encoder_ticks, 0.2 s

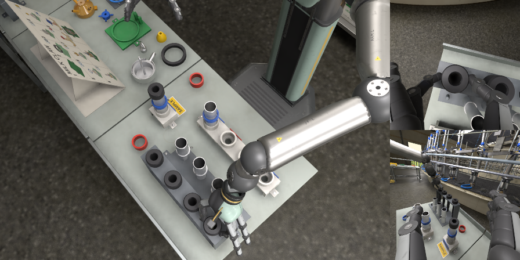R joints 4 29 22 137 -67 -2 144, 499 -150 399, 62 78 -7, 77 -60 21, 126, tips 0 -75 145, 23 74 147, 0 74 147, -23 74 147. L joints 99 45 -113 72 -52 -7 -142, 750 390 194, 49 8 -87, 16 -99 1, 49, tips 0 34 145, 23 -102 129, 0 -32 147, -23 -102 129. Torso joints 830. Base. Camera 833 502 1256, -20 -32 -93, -76 65 -6
2097,2375,2301,3612,1291,2028,3681,126,0,-75,145,23,74,147,0,74,147,-23,74,147,3172,2557,761,2866,1457,1969,428,49,0,34,145,23,-102,129,0,-32,147,-23,-102,129,830,0,0,2048

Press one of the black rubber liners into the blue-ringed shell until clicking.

2097,2375,2300,3611,1291,2028,3681,126,0,-75,145,23,74,147,0,74,147,-23,74,147,3173,2557,762,2866,1457,1970,428,20,0,20,141,23,-96,134,0,-9,140,-23,-96,134,830,0,0,2048
